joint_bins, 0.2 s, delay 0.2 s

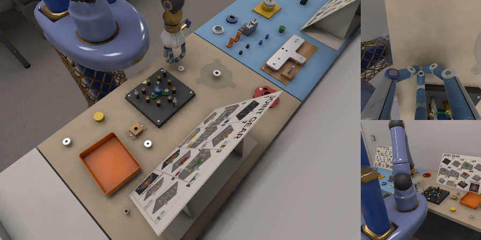R joints -44 25 -10 141 18 15 43, 297 163 879, -1 0 -100, 90 -43 -1, 9, tips 0 -12 146, 12 6 146, -10 6 146. Torso joints 584. Base. Camera 736 -292 1517, -30 36 -88, 73 68 3

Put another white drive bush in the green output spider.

141 110 116 132 115 143 115 0 128 128 128 128 128 128 128 128 128 128 128 128 128
